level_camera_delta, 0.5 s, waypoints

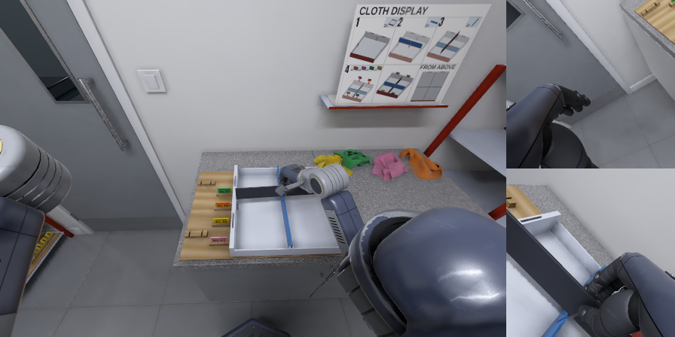R 115 509 421, -4 99 15, -32 -15 93, 0, tips 17 39 123, 22 54 125, 4 50 125, -12 46 121, -28 49 109. L -487 382 38, 1 100 0, 11 0 -99, 96, tips 15 12 123, 21 -106 124, 4 -106 125, -13 -107 122, -28 -104 102. Base. Head -26 44. Camera 646, 0 70 71, 100 0 0

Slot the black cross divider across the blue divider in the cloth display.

R499512504499506497501t499530484i497479489m500492496r501496498l500500500 L500500500 B500500500
